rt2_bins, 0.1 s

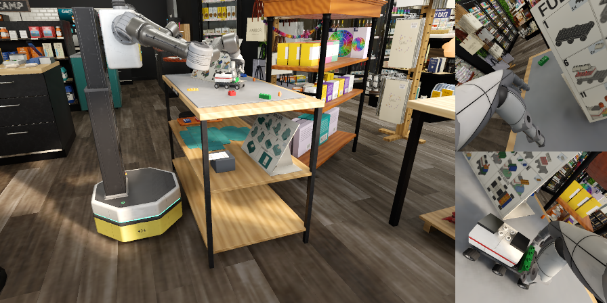R 642 -144 916, -1 0 -100, 67 74 -1, 38, tips 13 14 134, 17 87 135, 7 48 68, -11 47 60. L 487 509 992, 1 0 -100, -87 -50 -1, 73, tips 9 10 133, 16 -110 135, 7 -47 80, -11 -43 71. Base. Camera 63 -1766 1167, 28 88 -38, 95 -31 -2

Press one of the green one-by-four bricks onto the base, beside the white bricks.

0 128 128 127 128 128 126 200 128 128 128 128 128 128 128 128 128 128 128 128 128 128 128 128 128 128 76 128 128 128 128 128 128 128 128 128 128 128 128 128 128 128
